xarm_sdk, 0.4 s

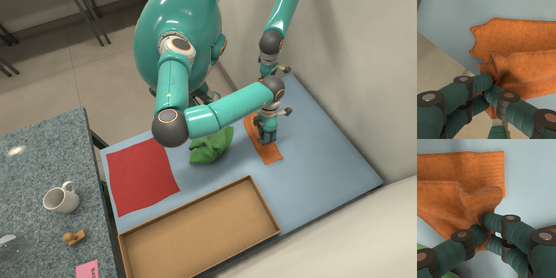R 429 -362 130, 12 -15 -98, 57 -80 19, 0, tips 0 -8 145, 12 4 147, -12 4 147. L 394 -73 132, 10 28 -95, -31 -90 -30, 0, tips 0 7 145, 12 -3 147, -12 -4 147. Base. Camera 368 -741 833, -17 41 -89, 96 29 -5
right.set_servo_cartesian([429.3, -361.9, 130.1, 168.8, -0.5, 35.8])
right.set_gripper_position(0)
right.move_thumb(0.0, -8.2, 145.4)
right.move_index(11.5, 4.0, 147.1)
right.move_middle(-11.5, 3.6, 146.6)
left.set_servo_cartesian([394.3, -72.8, 132.3, -162.5, -0.4, -19.0])
left.set_gripper_position(0)
left.move_thumb(0.0, 6.8, 145.5)
left.move_index(11.5, -2.9, 146.9)
left.move_middle(-11.5, -3.9, 147.5)
base.move(0.0, 0.0, 0.0)

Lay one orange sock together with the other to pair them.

right.set_servo_cartesian([412.7, -365.4, 124.7, 169.1, -0.3, 35.8])
right.move_thumb(0.0, 7.3, 138.0)
right.move_index(11.5, -9.1, 140.5)
right.move_middle(-11.5, -8.0, 141.0)
left.set_servo_cartesian([378.1, -77.4, 127.9, -163.6, -0.2, -19.0])
left.move_thumb(0.0, -9.1, 137.5)
left.move_index(11.5, 9.8, 140.7)
left.move_middle(-11.5, 9.9, 140.8)
base.move(0.0, 0.1, 0.0)
